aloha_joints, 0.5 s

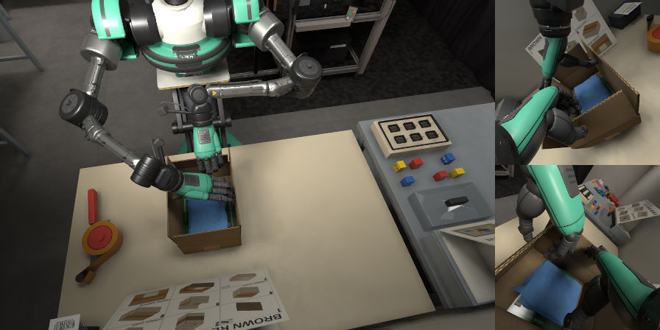R joints 79 23 -65 70 94 -74 -50, 565 -9 958, 4 0 -100, 0 100 0, 96, tips 15 -37 105, 21 130 107, 4 130 108, -13 131 105, -31 125 83. L joints 83 31 -80 118 44 -94 82, 459 9 966, -1 0 -100, -100 -1 1, 31, tips 15 -23 124, 21 -69 126, 4 -70 125, -13 -70 121, -27 -72 109. Torso joints 259. Base. Camera 924 59 1711, -50 9 -86, 17 98 0
[1.446, 0.534, -1.397, 2.054, 0.775, -1.642, 1.430, 0.33, 0.015, -0.023, 0.124, 0.021, -0.069, 0.126, 0.004, -0.070, 0.125, -0.013, -0.070, 0.121, -0.027, -0.072, 0.109, 1.372, 0.393, -1.135, 1.219, 1.648, -1.298, -0.876, 1.00, 0.015, -0.037, 0.105, 0.021, 0.130, 0.107, 0.004, 0.130, 0.108, -0.013, 0.131, 0.105, -0.031, 0.125, 0.083, 0.259, 0.000, 0.000, 0.000]

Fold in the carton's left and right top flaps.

[1.444, 0.535, -1.400, 2.054, 0.769, -1.639, 1.431, 0.26, 0.016, -0.029, 0.123, 0.021, -0.069, 0.126, 0.004, -0.070, 0.125, -0.013, -0.070, 0.121, -0.027, -0.072, 0.109, 1.377, 0.394, -1.132, 1.223, 1.649, -1.303, -0.873, 1.00, 0.016, -0.001, 0.124, 0.020, 0.110, 0.117, 0.004, 0.119, 0.113, -0.013, 0.124, 0.110, -0.029, 0.120, 0.090, 0.258, 0.000, 0.000, 0.000]
